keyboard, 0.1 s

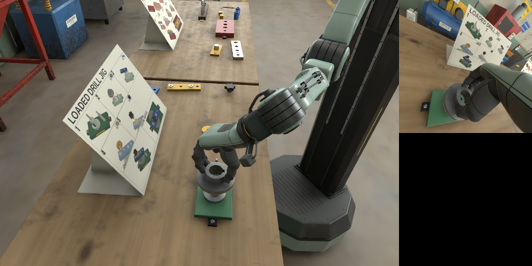R 43 537 478, 1 100 1, -81 0 58, 48, tips 20 21 149, 31 88 150, 8 88 150, -14 52 67. Base. Camera 649, 0 65 76, 100 0 0

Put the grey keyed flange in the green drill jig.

> f9 x15
